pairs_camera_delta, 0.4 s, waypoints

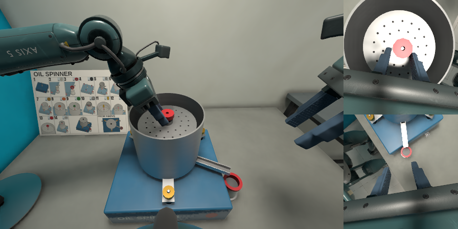R 226 27 244, -33 67 67, 32 -59 74, 44. L -28 2 371, 42 63 65, 27 59 -76, 39. Base. Head -2 38. Camera 494, 0 -79 -62

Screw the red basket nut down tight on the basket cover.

R: position x=+0 y=+0 z=+0 | L: position x=+25 y=-6 z=+8 rotation rx=+0.2 ry=-0.1 rz=+0.1 | base forward=+0 left=+0 turn_left=+0.0
